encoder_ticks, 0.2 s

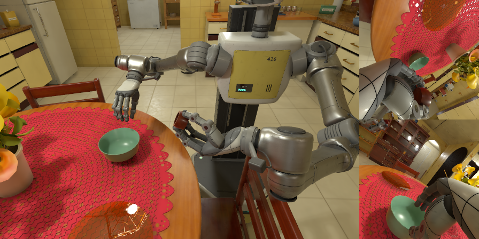R joints -52 44 67 137 -104 53 -173, 295 -517 125, 43 -8 -90, 87 -21 44, 42, tips 14 22 134, 25 80 135, 6 80 136, -11 80 131. L joints 71 7 -46 63 -53 66 -66, 525 -296 273, -42 -81 42, 22 36 91, 34, tips 14 -24 134, 25 -74 136, 7 -76 135, -11 -69 131. Torso joints 542. Camera 909 -280 564, -80 -5 -59, -5 100 -2
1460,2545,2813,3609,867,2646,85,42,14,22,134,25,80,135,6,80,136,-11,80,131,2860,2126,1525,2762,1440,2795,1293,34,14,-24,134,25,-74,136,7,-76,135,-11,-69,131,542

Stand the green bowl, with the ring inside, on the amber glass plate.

1466,2533,2790,3618,827,2637,89,42,14,22,134,25,80,135,6,80,136,-11,80,131,2860,2126,1525,2762,1439,2795,1293,19,13,-34,132,24,-67,133,7,-73,134,-11,-69,131,543
